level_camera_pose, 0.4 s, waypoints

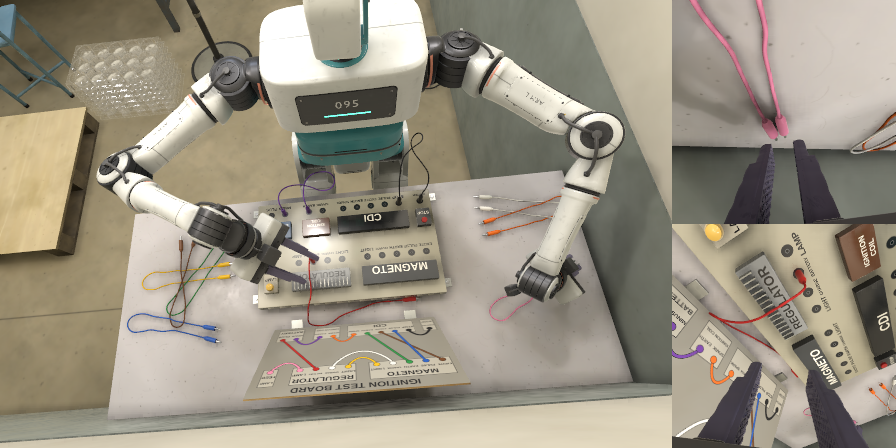R -137 808 212, 52 85 -7, 51 -24 83, 48. L 518 970 249, 65 68 33, -45 0 89, 21. Base. Camera 1017, -8 93 36, 100 9 0
R466702303552585493551476583048 L629742312565568533455500589021 B500500500

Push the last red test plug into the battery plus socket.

R473704300540592494586465538013
